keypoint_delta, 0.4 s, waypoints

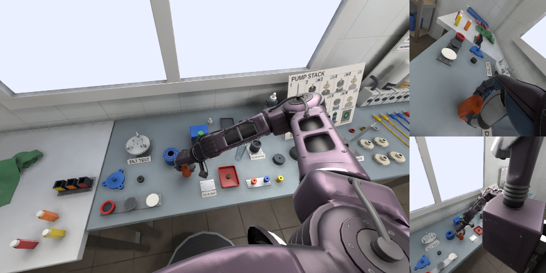R -78 572 277, 0 100 0, -98 0 21, 34, tips 13 15 104, 20 61 105, 5 61 105, -9 33 53, -17 32 48. Base. Head -18 52. Camera 620, 0 79 61, 100 0 0

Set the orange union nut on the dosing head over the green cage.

R500420500486500514514500486t501515497i500492499m500492498r500500497l500500497 B500500500 E500500
